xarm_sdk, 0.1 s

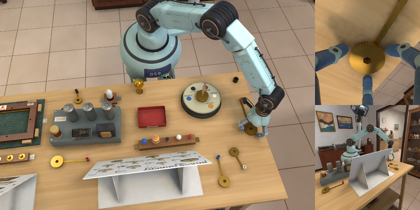R 490 318 21, 0 0 -100, 17 98 0, 66, tips 0 -42 146, 35 20 146, -35 20 146. Base. Camera 918 -238 1128, -51 14 -85, 26 96 0
arm.set_servo_cartesian([489.7, 318.3, 20.7, -179.8, -0.1, 170.0])
arm.set_gripper_position(395)
arm.move_thumb(0.0, -41.7, 146.3)
arm.move_index(35.2, 20.5, 146.1)
arm.move_middle(-35.2, 20.4, 146.1)
base.move(0.0, 0.0, 0.0)

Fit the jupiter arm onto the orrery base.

arm.set_servo_cartesian([489.9, 318.3, 15.0, -179.8, 0.0, 169.5])
arm.set_gripper_position(400)
arm.move_thumb(0.0, -42.6, 147.2)
arm.move_index(36.3, 21.5, 147.0)
arm.move_middle(-36.4, 21.5, 147.0)
